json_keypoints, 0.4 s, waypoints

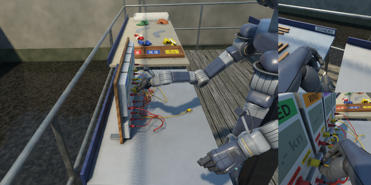R 659 -19 204, 67 11 -73, 20 -98 4, 0, tips 15 36 124, 16 55 125, 7 43 71, -10 41 63, -21 39 57. L 297 462 242, 49 -37 -79, -64 -77 -3, 15, tips 17 -26 106, 17 -68 108, 7 -44 74, -10 -40 66, -22 -39 60. Base. Camera 390 964 809, 22 -82 -53, -97 -24 -3
{"right": {"points": [578.4, -32.0, 291.7, 657.1, -9.4, 203.4, 661.1, -29.0, 204.2], "thumb": [14.8, 36.3, 123.7], "index": [16.2, 55.2, 125.0], "middle": [6.7, 43.5, 71.3], "ring": [-9.7, 40.5, 63.3], "little": [-21.2, 39.3, 57.0]}, "left": {"points": [238.2, 507.2, 336.1, 286.0, 449.0, 241.1, 308.0, 475.7, 242.1], "thumb": [16.7, -26.1, 106.2], "index": [17.3, -67.8, 107.8], "middle": [6.6, -43.7, 74.1], "ring": [-10.1, -40.0, 66.0], "little": [-21.7, -38.8, 60.0]}, "base": [0.0, 0.0, 0.000]}

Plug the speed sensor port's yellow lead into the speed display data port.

{"right": {"points": [588.7, -26.0, 297.6, 665.4, -4.3, 207.3, 668.5, -24.0, 207.4], "thumb": [16.4, 46.3, 120.4], "index": [18.2, 44.5, 120.9], "middle": [6.7, 43.5, 68.3], "ring": [-9.7, 41.1, 60.3], "little": [-21.2, 40.3, 54.7]}, "left": {"points": [237.9, 507.2, 336.2, 285.6, 448.8, 241.1, 307.9, 475.7, 242.2], "thumb": [16.8, -26.0, 106.2], "middle": [6.6, -43.8, 74.2], "ring": [-10.2, -39.9, 65.8], "little": [-21.4, -38.7, 60.1]}, "base": [-0.1, 0.0, 0.000]}
